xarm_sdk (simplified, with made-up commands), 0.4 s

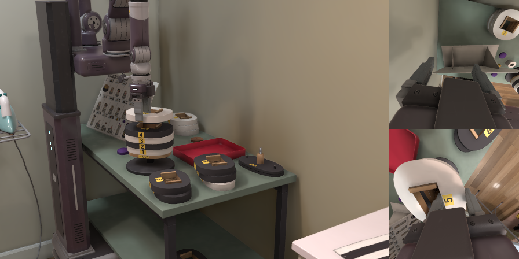R 35 -457 944, 0 -1 -100, -78 -63 1, 51. L 301 232 1081, -1 1 -100, 0 -100 -1, 94. Base. Camera -610 -1939 1366, 48 83 -28, 86 -51 -1
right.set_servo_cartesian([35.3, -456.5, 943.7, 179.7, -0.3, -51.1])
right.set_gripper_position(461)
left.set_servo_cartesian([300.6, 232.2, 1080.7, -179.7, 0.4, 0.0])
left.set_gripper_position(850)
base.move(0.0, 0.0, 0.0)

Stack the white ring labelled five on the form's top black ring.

right.set_servo_cartesian([40.2, -441.3, 944.0, 180.0, -0.2, -46.8])
right.set_gripper_position(370)
left.set_servo_cartesian([299.9, 231.7, 1080.4, -179.7, 0.5, 0.0])
base.move(0.0, -0.2, 0.0)
